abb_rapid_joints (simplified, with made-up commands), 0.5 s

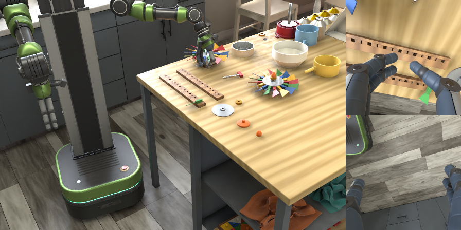R joints -4 55 20 3 -115 5, 660 -171 1046, 0 0 -100, 100 0 0, 126, tips 0 -75 146, 12 74 147, -12 74 147. L joints 60 1 85 29 -58 131, 338 575 920, -2 -2 -100, 94 34 -2, 19, tips 0 19 145, 12 -18 147, -12 -18 146. Torso joints 837. Base. Camera 1911 -129 1810, -78 26 -56, 35 93 -6
T_ROB_R: MoveAbsJ [-4.3,54.9,20.3,3.0,-115.1,4.6], v10, fine, tool0;
T_ROB_R: g_MoveTo 126.1;
T_ROB_R: Set_thumb [0.0,-74.8,145.6];
T_ROB_R: Set_index [11.5,73.6,146.7];
T_ROB_R: Set_middle [-11.5,73.6,146.7];
T_ROB_L: MoveAbsJ [59.9,1.1,85.4,28.6,-58.3,131.2], v10, fine, tool0;
T_ROB_L: g_MoveTo 19.4;
T_ROB_L: Set_thumb [0.0,18.9,145.3];
T_ROB_L: Set_index [11.5,-17.6,146.5];
T_ROB_L: Set_middle [-11.5,-17.7,146.2];
Set_torso [837.4];
Set_base [0.0,0.0,0.0];

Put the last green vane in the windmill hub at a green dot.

T_ROB_L: MoveAbsJ [40.7,4.1,81.4,21.4,-52.4,144.7], v300, fine, tool0;
T_ROB_L: Set_thumb [0.0,18.2,145.5];
T_ROB_L: Set_index [11.5,-17.7,146.5];
T_ROB_L: Set_middle [-11.5,-17.2,146.2];
Set_base [0.0,0.1,0.0];
